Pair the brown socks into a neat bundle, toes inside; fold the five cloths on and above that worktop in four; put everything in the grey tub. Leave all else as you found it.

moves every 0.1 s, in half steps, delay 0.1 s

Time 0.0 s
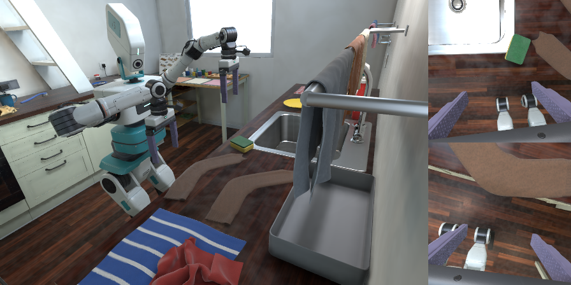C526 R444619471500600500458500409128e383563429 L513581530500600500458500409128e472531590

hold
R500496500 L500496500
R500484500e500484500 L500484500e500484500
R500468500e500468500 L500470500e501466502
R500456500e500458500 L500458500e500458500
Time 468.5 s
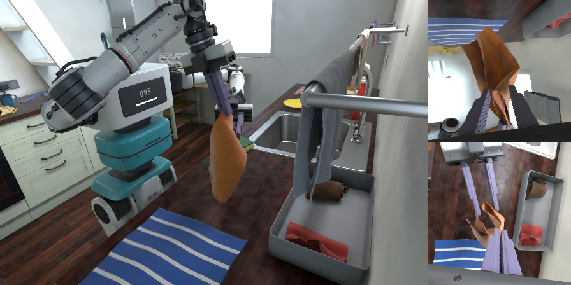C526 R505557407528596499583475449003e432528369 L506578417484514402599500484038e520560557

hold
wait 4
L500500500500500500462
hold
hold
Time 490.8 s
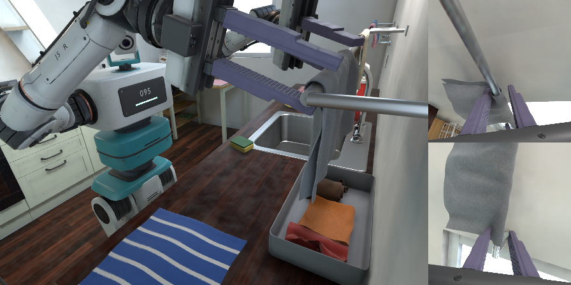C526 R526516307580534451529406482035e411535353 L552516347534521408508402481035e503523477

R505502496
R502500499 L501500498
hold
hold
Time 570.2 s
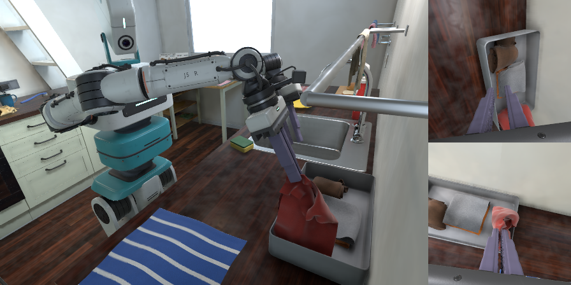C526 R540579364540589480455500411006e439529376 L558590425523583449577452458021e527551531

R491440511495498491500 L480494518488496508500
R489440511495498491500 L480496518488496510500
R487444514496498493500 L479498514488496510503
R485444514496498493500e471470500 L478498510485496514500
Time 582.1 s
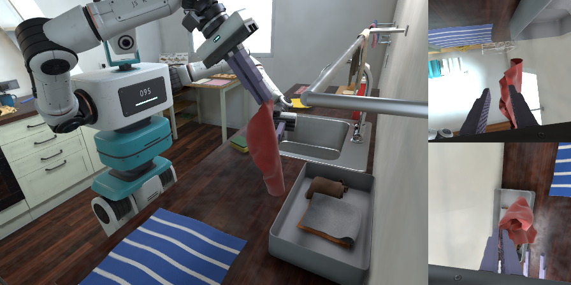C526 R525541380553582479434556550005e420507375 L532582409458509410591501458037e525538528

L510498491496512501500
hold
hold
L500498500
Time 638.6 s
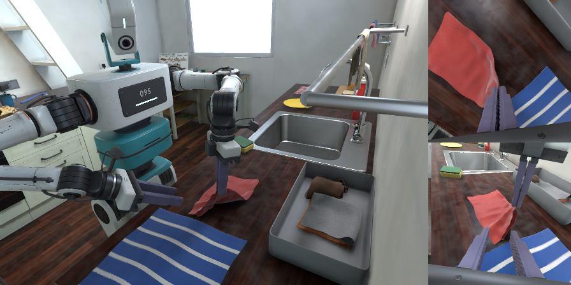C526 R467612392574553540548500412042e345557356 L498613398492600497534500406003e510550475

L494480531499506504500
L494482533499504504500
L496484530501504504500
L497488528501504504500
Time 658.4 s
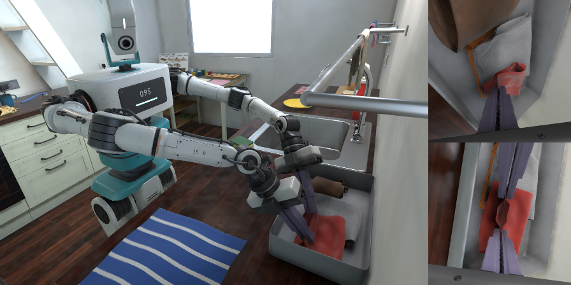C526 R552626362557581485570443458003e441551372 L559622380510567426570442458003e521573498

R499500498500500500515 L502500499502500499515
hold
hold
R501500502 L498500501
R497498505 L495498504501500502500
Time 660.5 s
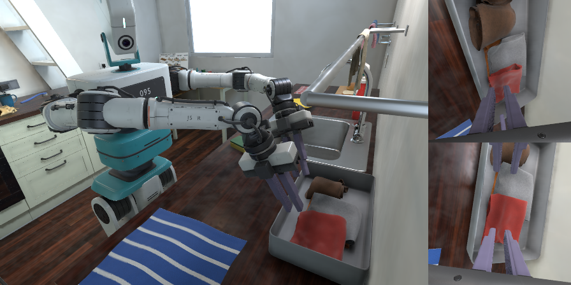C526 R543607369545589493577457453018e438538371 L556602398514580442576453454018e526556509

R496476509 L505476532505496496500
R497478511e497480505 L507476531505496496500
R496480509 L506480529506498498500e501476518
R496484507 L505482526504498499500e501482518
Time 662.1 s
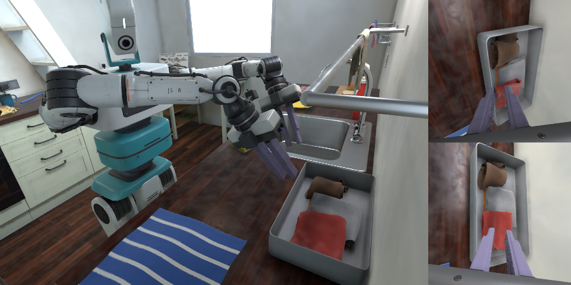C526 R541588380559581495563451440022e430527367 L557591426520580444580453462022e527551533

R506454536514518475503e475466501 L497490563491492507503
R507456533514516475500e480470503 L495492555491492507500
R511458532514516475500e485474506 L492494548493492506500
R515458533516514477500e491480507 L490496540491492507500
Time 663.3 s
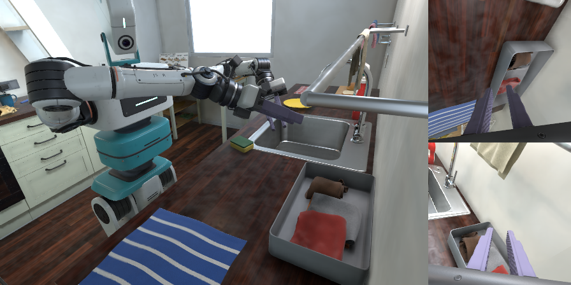C526 R552561403591541507523466409028e423523365 L551588450513567427594468487028e514556567

R531466537525500477504e523552492 L487500514486494516504
R531466537525500477500e528562494 L487500514486494516500
R533464538525500479500 L487500514486494516500
R542468538525496479500 L485502512484498519500
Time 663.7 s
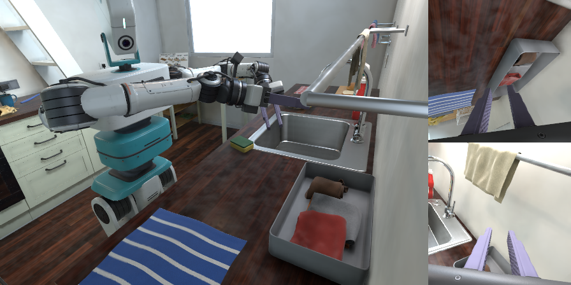C526 R559553411596524514518481404032e428533364 L548588454508560421598479494032e510557573

R548470539523492479500 L483502513485502521503
R553474535520492482503 L484500511485502521500
R555474535517492485500 L484500509487502520500
R547480528513492488500 L488500508490502515500
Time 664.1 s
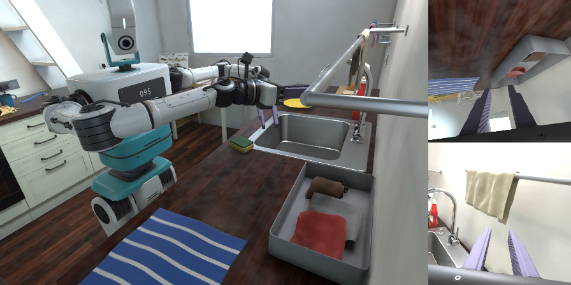C526 R570547420597508521522495402035e437546368 L544588456499551414600493495035e506558577

R534488520512494490500 L491500505492502510500
R519494509
R505498503501500498500 L498500501501500502500
L501500502501500502500
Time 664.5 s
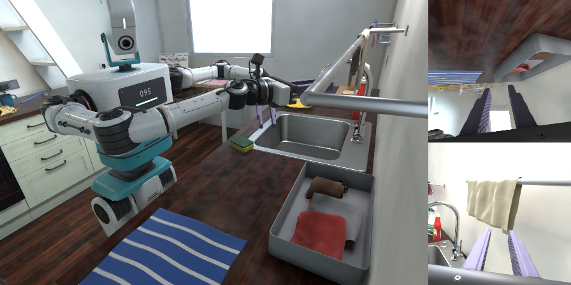C526 R576544423597501525525500403035e443552374 L543588457495547412600500494035e504558579

L500500500
hold
hold
hold
R506500500
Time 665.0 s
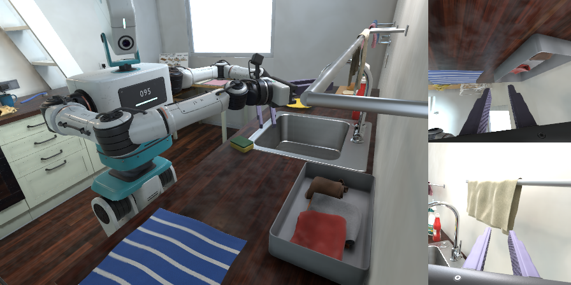C526 R576544423597500525525500403035e443553374 L543588457495547412600500494035e504558579

R515498500
R523498502
R530498502
R530500502
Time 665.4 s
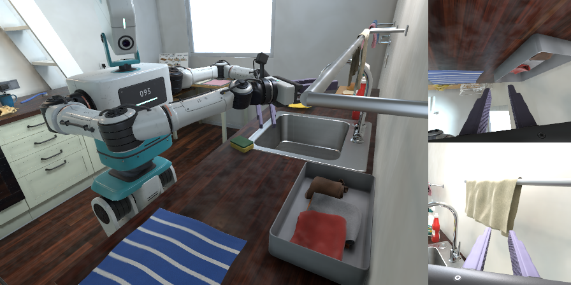C526 R580544424597500525525500403035e445551377 L543588457495547412600500494035e504558579

R530498502
R530500504
R531500506
R533500506
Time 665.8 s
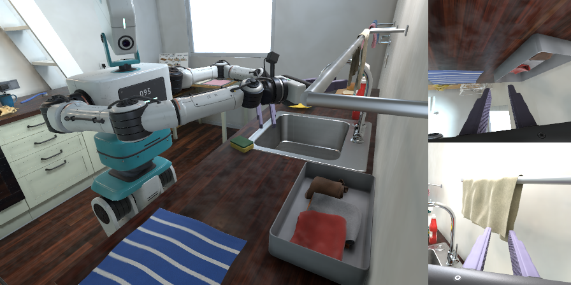C526 R587544425597500525525500403035e450549383 L543588457495547412600500494035e504558579

R531500506
R531502508
R529500509
R523500508
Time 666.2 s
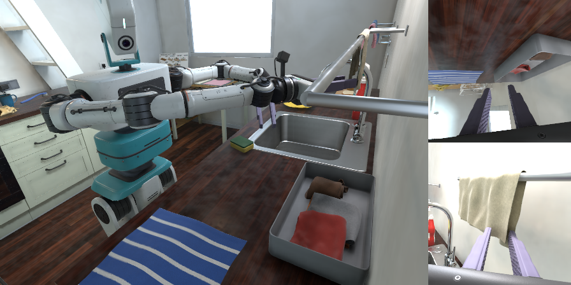C526 R594544426597500525525500403035e454545393 L543588457495547412600500494035e504558579

R516498506
R507500502500500500500
R502500499500500500497
R500500500500500500509
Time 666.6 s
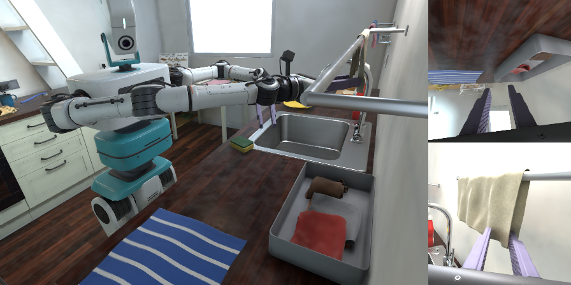C526 R596544427597500525525500403035e457544400 L543588457495547412600500494035e504558579

hold
R500500500
hold
hold
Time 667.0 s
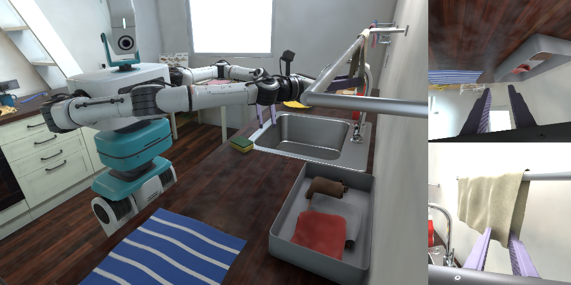C526 R596544427597500525525500403034e457543401 L543588457495547412600500494035e504558579

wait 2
R500500500500500500490
R500500500500500500490
R500500500500500500490
R500500500500500500490
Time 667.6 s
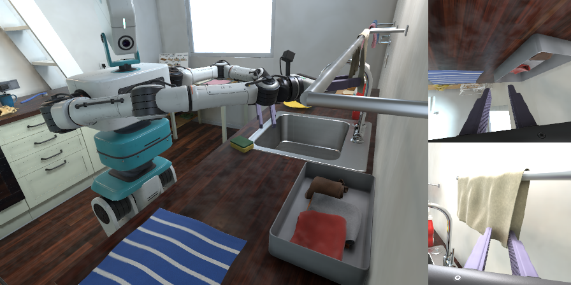C526 R596544427597500525525500403023e457544401 L543588457495547412600500494035e504558579

R500500500500500500490
R500500500500500500493
R500500500500500500493
R500500500500500500493
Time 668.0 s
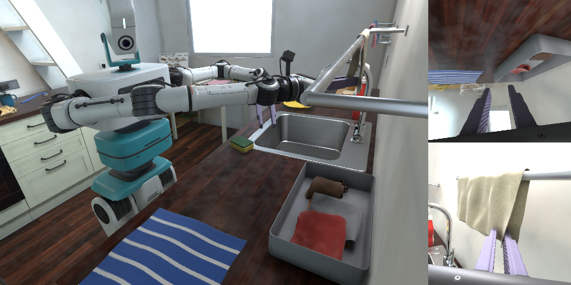C526 R596544427597500525525500403014e457544401 L543588457495547412600500494035e504558579

R500500500500500500495
hold
hold
hold
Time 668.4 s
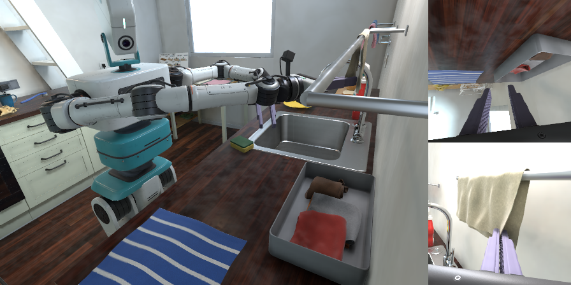C526 R596544427597500525525500403003e457544401 L543588457495547412600500494035e504558579

hold
hold
hold
hold
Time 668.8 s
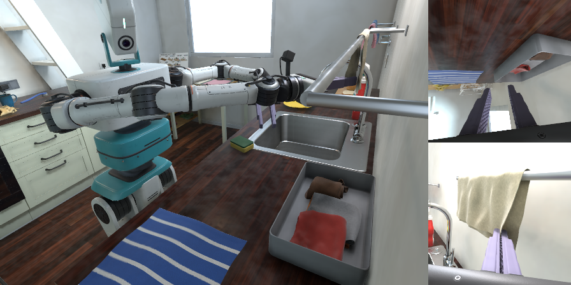C526 R596544427597500525525500403002e457544401 L543588457495547412600500494035e504558579

hold
hold
hold
R491494498
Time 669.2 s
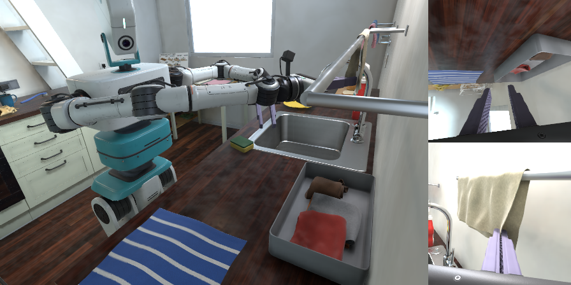C526 R596544427597500525525500403002e457544401 L543588457495547412600500494035e504558579

R481488497500498500500
R470482496501496502500
R464476496
R457474493499496502500
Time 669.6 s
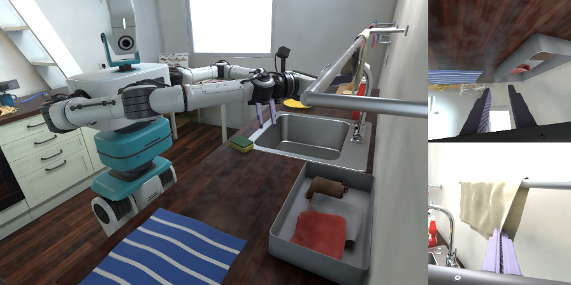C526 R592541427596501526526500404002e454542394 L543588457495547412600500494035e504558579

R453472494498494501500
R450474493499494502500
R450474493499492504500
R450476493499492504500
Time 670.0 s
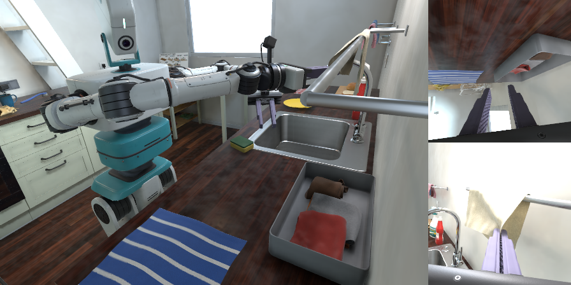C526 R581534425595502530530500404002e447536382 L543588457495547412600500494035e504558579

R450476491498492507500
R450476491498492507500
R449476489498492507500
R450478491498490507500
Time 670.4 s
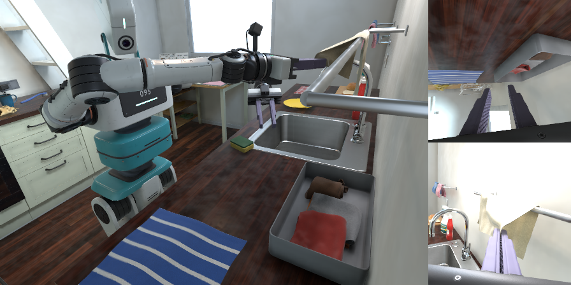C526 R570529423593507535535500406002e437524377 L543588457495547412600500494035e504558579

R449480489498490509500
R450480491496492507500
R450480491496492507500e453446509
R447482490494490510500e453444519
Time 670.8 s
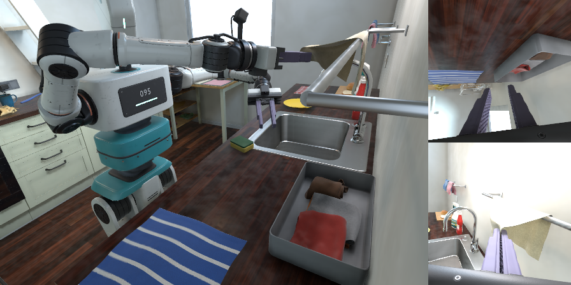C526 R559524420591512541541500409002e426509377 L543588457495547412600500494035e504558579

R445484490493488512500e455444531
R445482488492488515500e458452528
R445482488492488515500e461466517
R444484486492488515500e462476506
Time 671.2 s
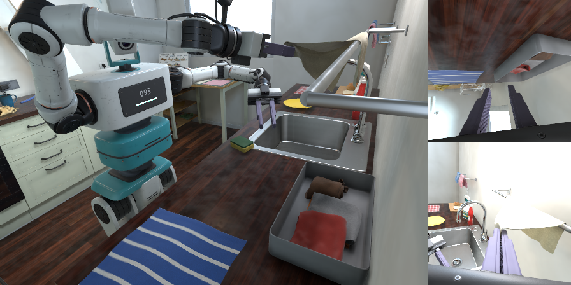C526 R546520418585523547549499413002e415498382 L543588457495547412600500494035e504558579

R444486486492488515500e466486499
R444486486492488515500e469490494
R445488488492488515500e473496491
R447490490491486513500e476498490
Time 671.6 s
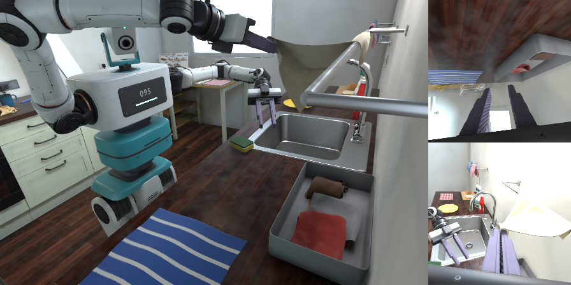C526 R535517415579534552555499417002e407494382 L543588457495547412600500494035e504558579

R449492489491486513500e481500491
R449494489490488515500e485500492
R451496489488488516500e488500495
R454498490487488514500e493502496
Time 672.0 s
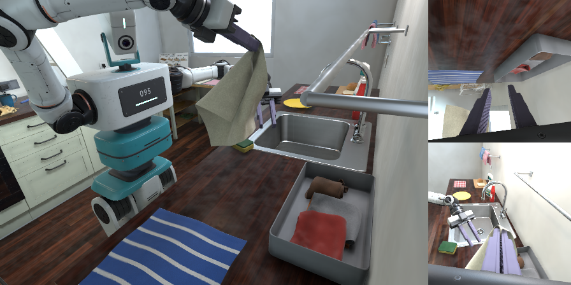C526 R522515412568547556563500423002e402494380 L543588457495547412600500494035e504558579

R454498490487488514500e495504495
R454498490487488514500e499504496
R456500491487488514500e503504495
R461502494487490514500e507504494
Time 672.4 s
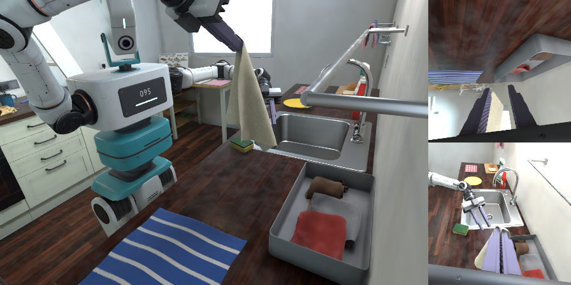C526 R512515409558560556570499428002e401494379 L543588457495547412600500494035e504558579

R467502493489490513500e509506495
R473502493491492511500e507506496
R480502495494494508500e506504498
Re502502499
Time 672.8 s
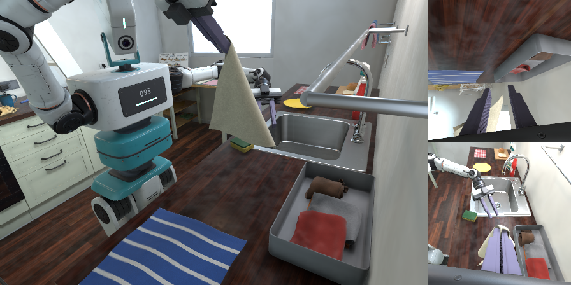C526 R505515408549569554574500433002e402495377 L543588457495547412600500494035e504558579

R496500501
hold
hold
hold
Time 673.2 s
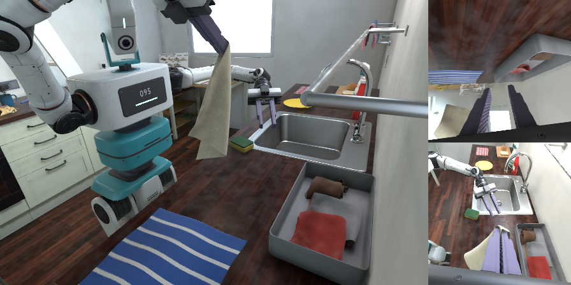C526 R504516408548569554575500434002e402495377 L543588457495547412600500494035e504558579

hold
hold
hold
hold
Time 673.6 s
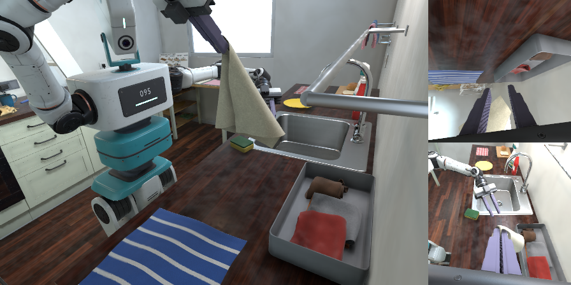C526 R504515408548569554575500434002e402495377 L543588457495547412600500494035e504558579

hold
hold
hold
hold
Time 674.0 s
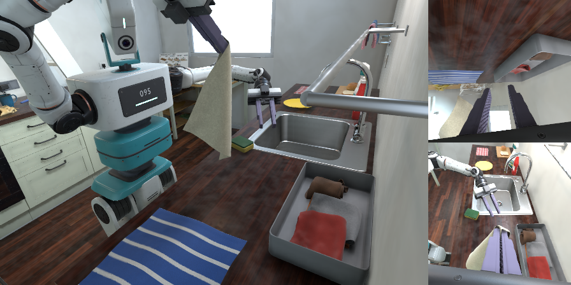C526 R504515408548569554575500434002e402495377 L543588457495547412600500494035e504558579

hold
hold
hold
hold
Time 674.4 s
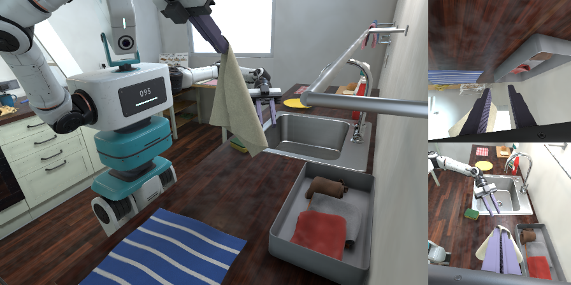C526 R504515408548569554575500433002e402495377 L543588457495547412600500494035e504558579

hold
hold
hold
hold
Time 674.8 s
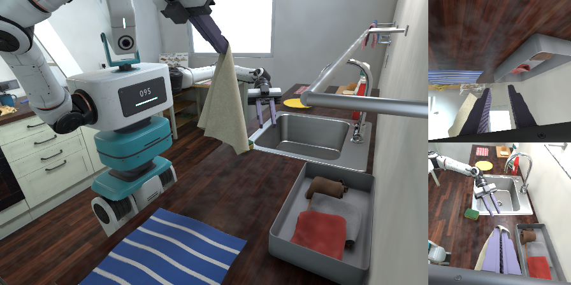C526 R504515408548569554575500434002e402495377 L543588457495547412600500494035e504558579

hold
hold
hold
hold
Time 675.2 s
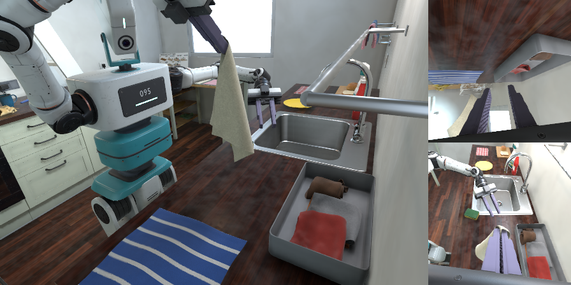C526 R504515408548569554575500434002e402495377 L543588457495547412600500494035e504558579

hold
hold
hold
hold
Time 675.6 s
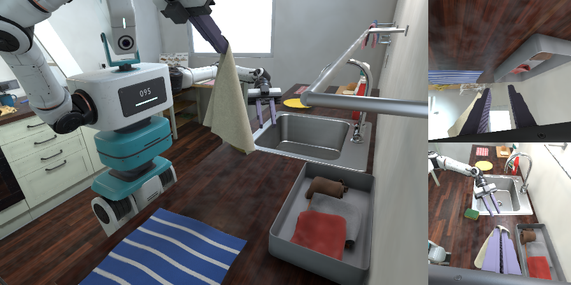C526 R504515408548569554575500434002e402495377 L543588457495547412600500494035e504558579

hold
hold
hold
hold
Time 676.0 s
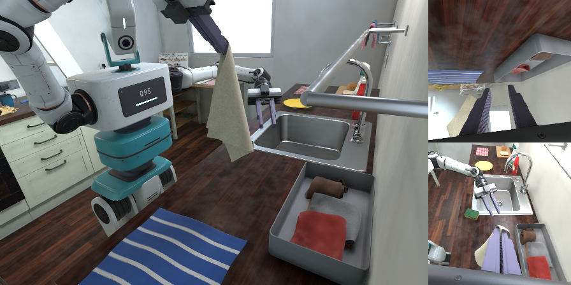C526 R504515408548569554575500434002e402495377 L543588457495547412600500494035e504558579

hold
hold
hold
hold
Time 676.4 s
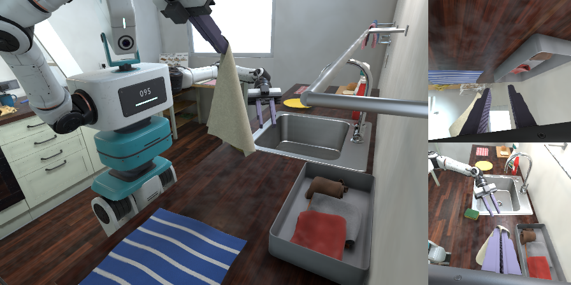C526 R504515408548569554575500434002e402495377 L543588457495547412600500494035e504558579

hold
hold
hold
hold
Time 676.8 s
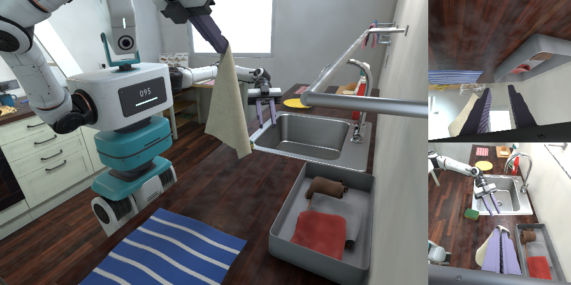C526 R504515408548569554575500434002e402495377 L543588457495547412600500494035e504558579

hold
hold
hold
hold
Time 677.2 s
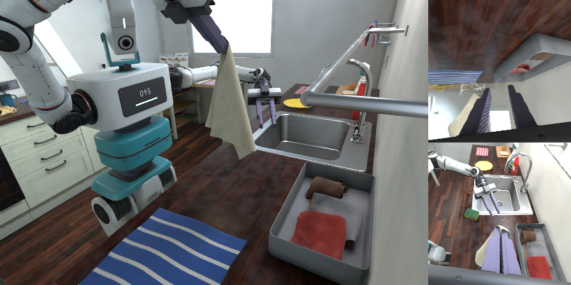C526 R504515408548569554575500433002e402495377 L543588457495547412600500494035e504558579

hold
hold
hold
hold
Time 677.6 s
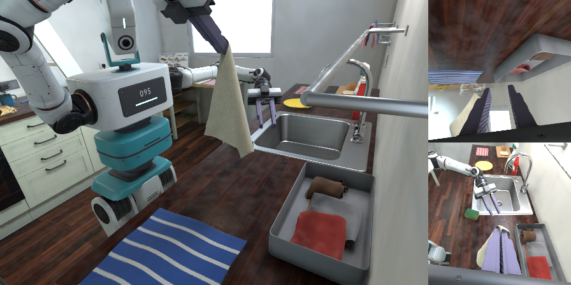C526 R504515408548569554575500434002e402495377 L543588457495547412600500494035e504558579

hold
hold
hold
hold
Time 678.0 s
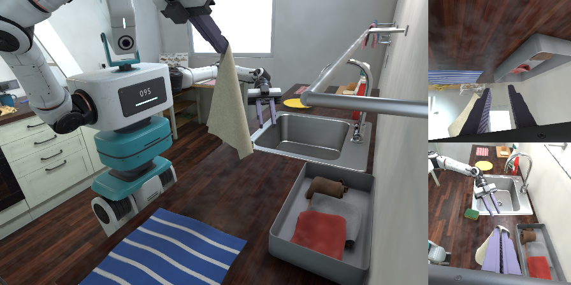C526 R504515408548569554575500434002e402495377 L543588457495547412600500494035e504558579

hold
hold
hold
hold
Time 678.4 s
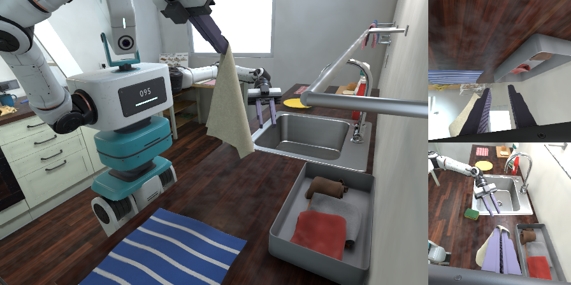C526 R504515408548569554575500434002e402495377 L543588457495547412600500494035e504558579

hold
hold
hold
hold
